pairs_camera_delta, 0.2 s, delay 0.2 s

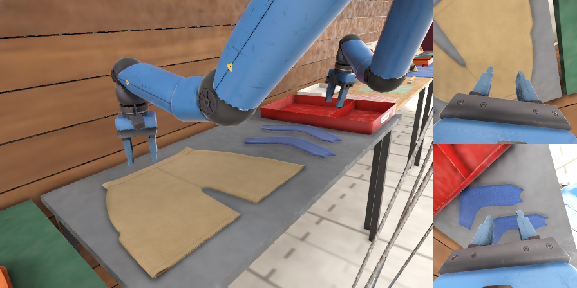R 480 -175 1161, -7 87 49, 41 47 -78, 50. L -195 39 755, 4 91 40, -99 9 -12, 50. Base. Camera 458, -8 -93 -36

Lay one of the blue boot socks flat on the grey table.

R: position x=-15 y=+6 z=-13 rotation rx=-0.2 ry=-0.8 rz=+0.1 | L: position x=+0 y=+0 z=+0 | base forward=+5 left=-14 turn_left=-0.8
